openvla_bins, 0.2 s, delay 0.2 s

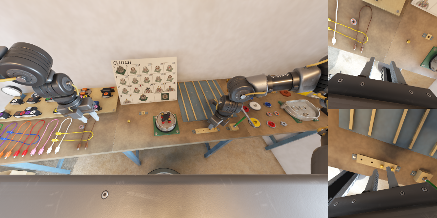R 286 99 644, 0 58 81, 81 -48 35, 24. L -345 47 515, 0 58 81, 98 -18 13, 43. Base. Head 0 54. Camera 640, 0 -58 -81

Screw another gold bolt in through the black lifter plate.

128 133 136 128 128 128 55 128 128 128 128 128 128 99 128 128 128 128 128
